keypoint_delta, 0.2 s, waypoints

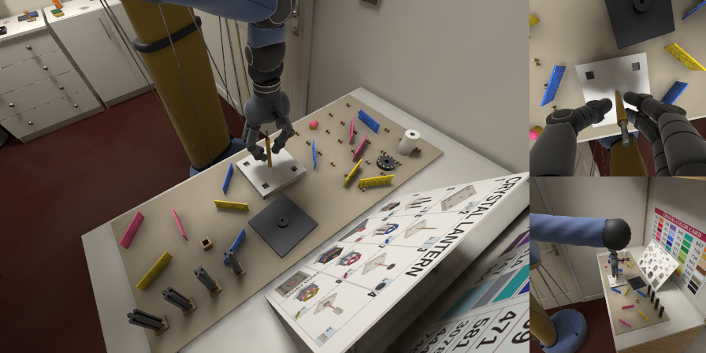R -26 499 477, -4 100 -5, -94 -5 -34, 16, tips 0 -20 176, 15 19 178, -15 18 178. Base. Camera 1472, -6 79 61, 100 7 0

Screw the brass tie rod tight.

R494499501493501507516501487t500500500i500500500m500500500 B500500500
